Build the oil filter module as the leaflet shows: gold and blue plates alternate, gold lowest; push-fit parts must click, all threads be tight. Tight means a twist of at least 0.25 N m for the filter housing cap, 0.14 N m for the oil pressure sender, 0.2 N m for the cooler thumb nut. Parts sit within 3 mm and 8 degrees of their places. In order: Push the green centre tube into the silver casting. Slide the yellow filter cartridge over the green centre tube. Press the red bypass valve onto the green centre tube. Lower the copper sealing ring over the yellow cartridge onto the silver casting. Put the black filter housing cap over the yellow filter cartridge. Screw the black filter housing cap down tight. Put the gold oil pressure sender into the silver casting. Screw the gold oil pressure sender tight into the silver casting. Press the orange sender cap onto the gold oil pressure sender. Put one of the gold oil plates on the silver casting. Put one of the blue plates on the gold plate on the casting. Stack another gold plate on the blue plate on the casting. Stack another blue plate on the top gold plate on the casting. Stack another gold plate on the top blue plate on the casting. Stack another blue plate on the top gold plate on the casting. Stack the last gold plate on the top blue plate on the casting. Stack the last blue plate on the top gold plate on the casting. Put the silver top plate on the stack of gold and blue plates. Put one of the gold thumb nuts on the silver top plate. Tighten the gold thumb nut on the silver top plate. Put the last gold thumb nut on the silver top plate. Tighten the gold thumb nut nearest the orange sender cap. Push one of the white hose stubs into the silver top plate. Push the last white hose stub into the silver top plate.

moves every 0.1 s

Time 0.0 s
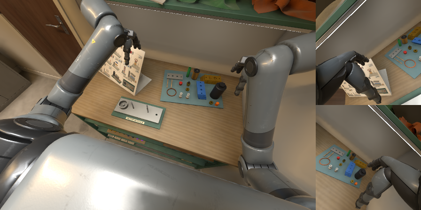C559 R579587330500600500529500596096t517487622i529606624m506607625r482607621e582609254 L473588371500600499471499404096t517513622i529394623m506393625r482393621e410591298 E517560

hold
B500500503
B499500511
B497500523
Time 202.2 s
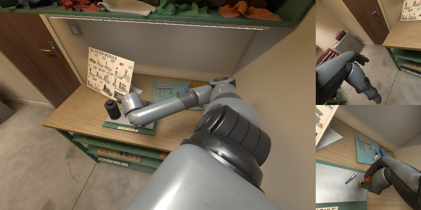C548 R489631352500600500558500581010t517532623i524557624m506559624r486543556e564576338 L365592263501600500574499433096t517513622i529394623m506393625r482393621e404595176 E452548

L500500500
hold
R500500500
R500501500
R500505501
R501509501
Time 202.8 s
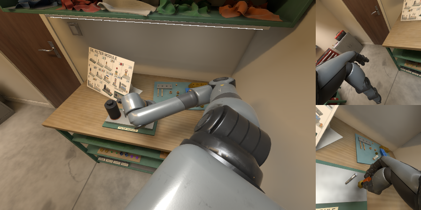C548 R489632352500600500558500581010t517532623i524557624m506559624r486543556e564576338 L365592263501600500574499433096t517513622i529394623m506393625r482393621e404595176 E452548

R501509500
R500508500e500500500
R500507500e497499501
R500507500
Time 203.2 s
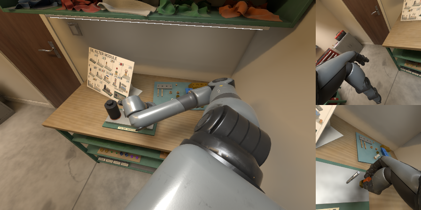C548 R489635352500600500558500581010t517532623i524557624m506559624r486543556e563576338 L365592263501600500574499433096t517513622i529394623m506393625r482393621e404595176 E452548

R501509500t502523491i499489496m500488494
R501510500t502526490i499488496m500486494
Rt503529488i499487495m500485493
Rt503525490i499488495m500485493
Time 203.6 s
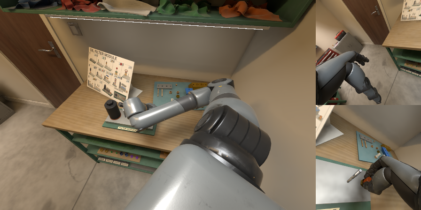C548 R489638352500600500558500581010t516532623i524557624m506560624r486543556e563577338 L365592263501600500574499433096t517513622i529394623m506393625r482393621e404595176 E452548

Rt503519493i499491496m500488494
Rt504522492i499490496m500487494
Rt503520494i499491497m500488495
hold
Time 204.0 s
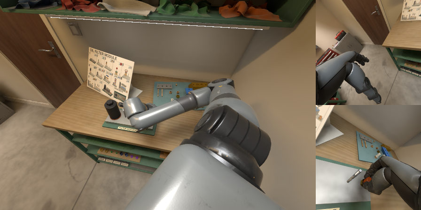C548 R489638352500600500558500581010t516532623i524557624m506559624r486543556e563577338 L365592263501600500574499433096t517513622i529394623m506393625r482393621e404595176 E452548

R500502500
R500506500
R499509499
R500511499t503523491i499490495m500487493
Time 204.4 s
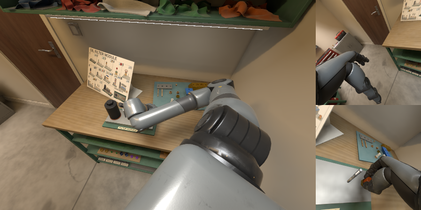C548 R489639352500600501558499581010t516532623i524556624m506559624r486543556e563578338 L365592263501600500574499433096t517513622i529394623m506393625r482393621e404595176 E452548

R499512500t504526490i499488495m500485493
R499512500t504528488i499487494m500484492
Rt504529487i499488495m500486494
hold
R499508500t504529488
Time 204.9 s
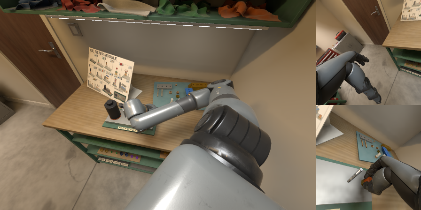C548 R489639353500600501558499581009t516532623i524555623m506559623r486543556e563578338 L365592263501600500574500433096t517513622i529394623m506393625r482393621e404595176 E452548

R499503500
R499499500
R499496500
R499495500
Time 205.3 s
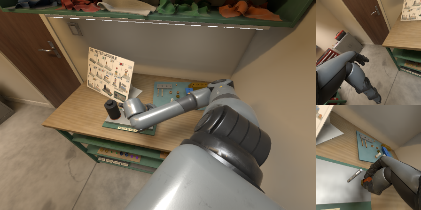C548 R489638352500600500558500581009t516532623i524556624m506559624r486543556e563578337 L365592263501600500574499433096t517513622i529394623m506393625r482393621e404595175 E452548

R499495500
hold
hold
Re499493503 L500500500
Re497485507
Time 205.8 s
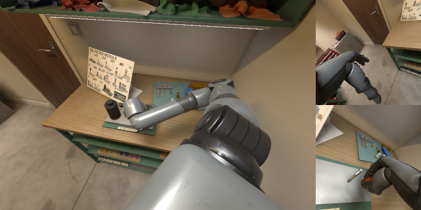C548 R489638352500600500558500581009t516532623i524556624m506560624r486543556e563577338 L365592263501600500574499433096t517513622i529394623m506393625r482393621e404595175 E452548

Re496478510
R500496500e496478509
Re497484506
R499496500 L500500498
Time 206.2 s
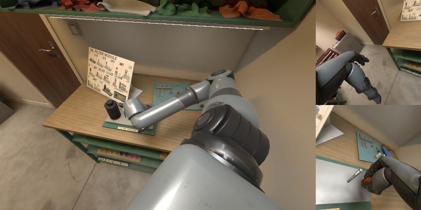C548 R489638352500600500558500581009t516532623i524556624m506560624r486543556e562570341 L365592263501600500574499433096t517513622i529394623m506393625r482393621e404595175 E452548

L500500498
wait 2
Rt502518494i499492497m500490496
Rt500503499i500499499m500498499
R499495499t500499500i500501500m500501500
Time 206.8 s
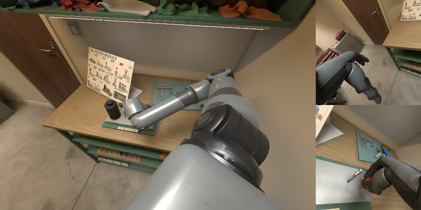C548 R489638352500600500558500581011t516531623i524556624m506560624r486543556e561569341 L365592263501600500574499433096t517513622i529394623m506393625r482393621e404595175 E452548

Rt500499500i500501500m500501500
R500498499t500499500i500502500m500501500
Rt500498500i500503500m500501499
Rt500494500i501510500m500506499r500499503
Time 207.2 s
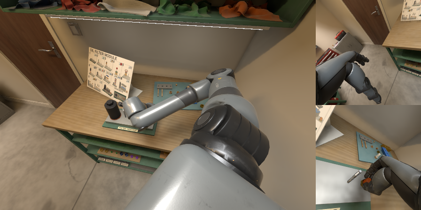C548 R489637352500600500558500581015t516529623i525559624m506564625r486543556e562569342 L365592263501600500574499433096t517513622i529394623m506393625r482393621e404595175 E452548

Rt501489500i501515501m500513499r500499505
Rt501485500i502518501m500517500r500500506
Rt501483500i502518500m500517500r500499506
Rt500482500i502518500m500516500r500499505
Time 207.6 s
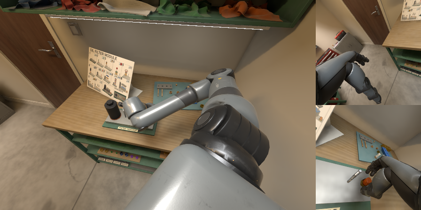C548 R489637352500600500558500581050t517514623i526579625m506581624r487542563e562569342 L365592263501600500574499433096t517513622i529394623m506393625r482393621e404595175 E452548

Rt500484500i502516500m500514500r500499504
R501500500t500490500 L500500501
hold
hold
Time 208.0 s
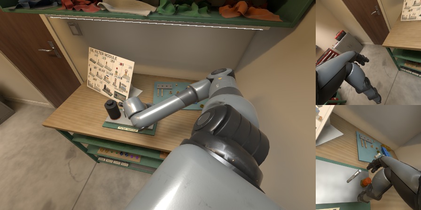C548 R489637352500600500558500581080t517498623i528595625m506595624r487541567e562569342 L365592263501600500574499433096t517513622i529394623m506393625r482393621e404595176 E452548

R499500500 L500500499
R499498500
R500492500
R502486501
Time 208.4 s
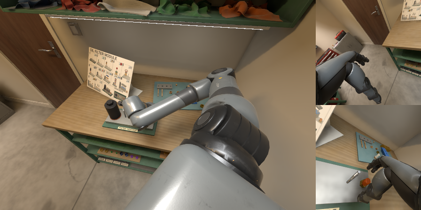C548 R489635352500600500558500581080t517498624i528595625m506595624r487541567e562568342 L365592263501600500574499433096t517513622i529394623m506393625r482393621e404595175 E452548

R506483505500498500500
R514483512500497500500
R525488521500495500500
R533493529500494500500 L501499500
